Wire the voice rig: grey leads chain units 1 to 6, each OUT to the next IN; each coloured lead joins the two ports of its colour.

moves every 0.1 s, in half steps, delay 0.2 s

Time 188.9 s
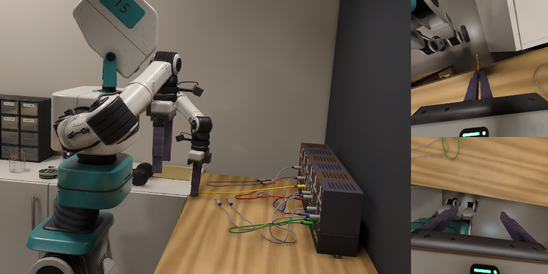C510 R476575574500600500491500400128e454536508 L498633699495600501526501597003e465545761

hold
L500494500
L502484499500502500500
L506468498501504502500
L512450500503508508500
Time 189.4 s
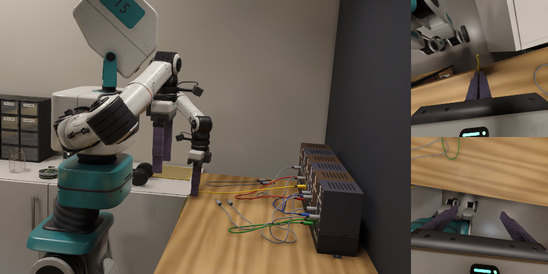C510 R476575574500600500491500400128e454536508 L498631699495600501526501597003e465545762

L517438501504512509500
L520432501505516511500
L523432506505518511500
L529434512505520511500
L530438516505520511500
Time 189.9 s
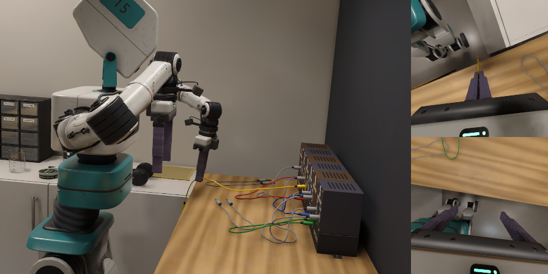C510 R476575574500600500491500400128e454536508 L503614700487599505538500593003e469538758

L532438520505522511500
L533444529505526508500
L535454539506532506500
L537466550505536504500
L535480558504540502500e496494501
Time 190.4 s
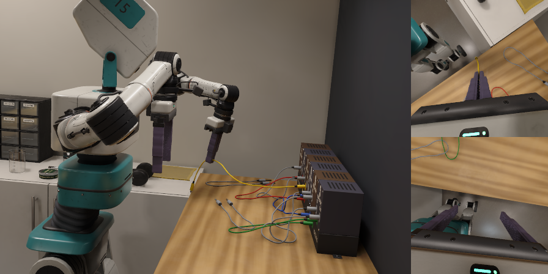C510 R476575574500600500491500400128e454536508 L512599707480597514559500581003e474533753

L532492563503544501500e488498508
L531498566502546499500
L530500569500546500500
L529500567500544500500
L530500564502542499500
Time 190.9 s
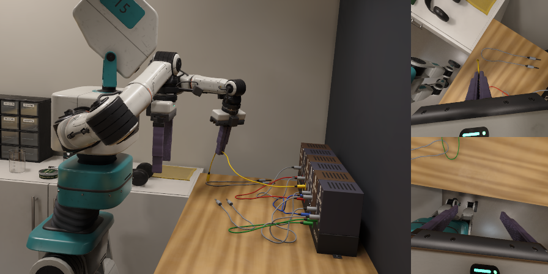C510 R476575574500600500491500400128e454536508 L521596724487597522587500550003e471534755

L527500559502540499500
L522500548500534500500
L515500531500522500500
L508500516502512499500
L503500505
